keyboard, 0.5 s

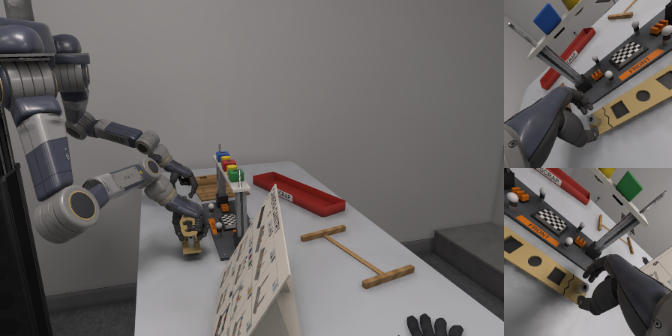R -190 516 1040, 0 100 -1, 97 0 25, 35, tips 15 21 124, 24 72 125, 6 72 126, -10 40 66, -21 39 60. L -268 515 1382, 0 100 0, -97 0 -24, 35, tips 15 -21 124, 24 -72 125, 6 -71 125, -10 -40 66, -22 -39 60. Base. Camera 1340, -1 29 96, 100 2 0

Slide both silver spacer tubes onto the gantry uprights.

R> f10 x16 thumb 0 6 0 index 0 -5 0 middle 0 -8 0 L> a1 f9 x16 thumb 0 -6 0 index 0 7 0 middle 0 7 0
